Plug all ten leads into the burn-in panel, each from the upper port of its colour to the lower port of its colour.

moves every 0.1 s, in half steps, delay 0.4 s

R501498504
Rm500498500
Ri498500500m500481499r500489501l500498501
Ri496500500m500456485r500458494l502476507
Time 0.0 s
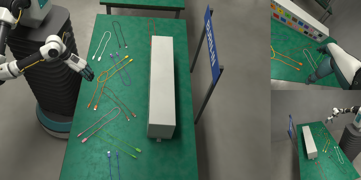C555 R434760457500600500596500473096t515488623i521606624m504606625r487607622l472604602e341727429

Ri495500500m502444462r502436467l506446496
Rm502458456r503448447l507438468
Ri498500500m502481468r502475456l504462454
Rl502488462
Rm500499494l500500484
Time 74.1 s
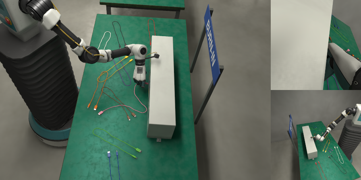C555 R520822488517599498488500401009t518530607i518564608m506543572r490540565l478539557e439758489

R464476502500496504500t500499500m500500499l501500501
R438488502500494504500
R416496501500494504500m500499498
R412498501500492504500m500499498
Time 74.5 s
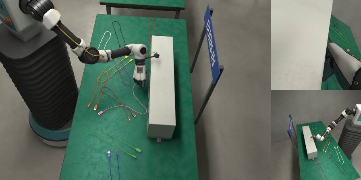C555 R520821488517598498488501401011t518529607i518566608m506544577r490540566l478539559e439758488

R426500501
R448502503502496504500
R472500502m500500499
R490498501500498502500
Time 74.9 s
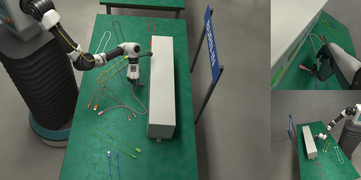C555 R507818488515599499492500400012t518528607i518566608m506544576r490540566l479539560e433758477

hold
hold
R504502506498500492500
R509506511499500484500
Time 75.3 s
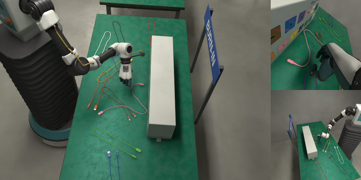C555 R498819488513599500495501400012t518528607i518566608m506543575r490540566l479539560e428758468

R515510515500502474500
R521512517498502468500
R521516517498500466500
R521514517498500466500
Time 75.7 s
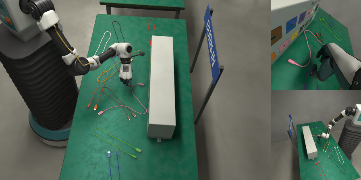C555 R498819488515599499495500400012t518528607i518566608m506543574r490540566l479539560e427758468

R517510515498500472500
R511506511499500480500
R506502506499500488500
hold
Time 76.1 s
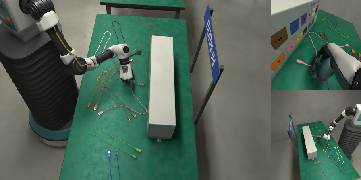C555 R504822492537593498495500400012t518528607i518566608m506543574r490540566l479539560e423763473

hold
hold
R522510499
R544524499
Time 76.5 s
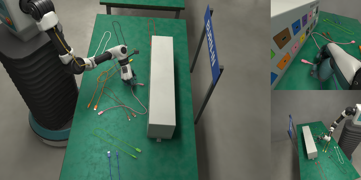C555 R506824493548588497494500400012t518528607i518566608m506543574r490540566l479539560e419766477

R550532499
R538532500500498502500
R522530499
R506526500500500500500
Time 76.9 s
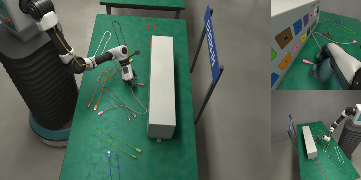C555 R508825493548587497494500400012t518528607i518566608m506543574r490540566l479539560e420766478

R498514500
hold
hold
Rt499505501i500496501
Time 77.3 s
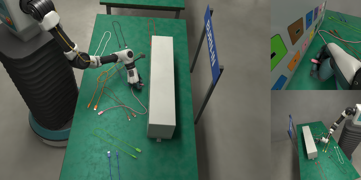C555 R517833493547588497495500400012t518528607i518566608m506543574r490540566l479539560e425767487

hold
Ri500495500
R496508502t499503500i500495500
Ri500495500
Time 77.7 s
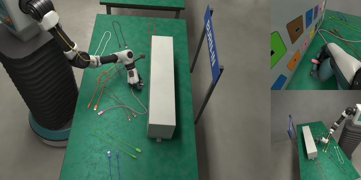C555 R517833493548588498495500400011t518528606i518565607m506543574r490540566l479539560e425767488

hold
Rt499500499i500498499
Rt499507496i501493496m500500498r500500498l500500498
Rt500514493i502487493m500500497r500500497
